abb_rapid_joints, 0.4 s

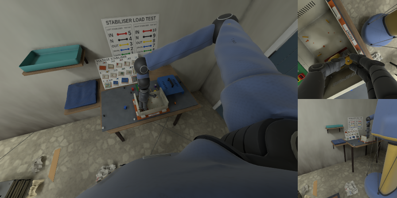R joints 95 35 -112 126 -72 -8 35, 564 -130 898, -1 0 -100, -81 59 1, 10, tips 0 -17 177, 15 15 178, -15 15 178. Torso joints 764. Base. Head -17 53. Camera 128 -28 1572, 58 -18 -80, -30 -96 0
MoveAbsJ [94.6,35.1,-112.2,126.1,-72.3,-7.9,34.9], vmax, fine, tool0;
g_MoveTo 10.1;
Set_thumb [0.0,-17.4,176.5];
Set_index [15.2,15.3,177.6];
Set_middle [-15.2,15.2,178.0];
Set_torso [764.2];
Set_base [0.0,0.0,0.0];
Set_head [-17.2,52.6];

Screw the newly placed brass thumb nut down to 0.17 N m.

MoveAbsJ [94.7,35.1,-112.1,126.1,-72.3,-7.9,35.4], vmax, fine, tool0;
g_MoveTo 20.7;
Set_thumb [0.0,-23.9,177.0];
Set_index [15.2,21.3,178.0];
Set_middle [-15.2,21.8,178.5];
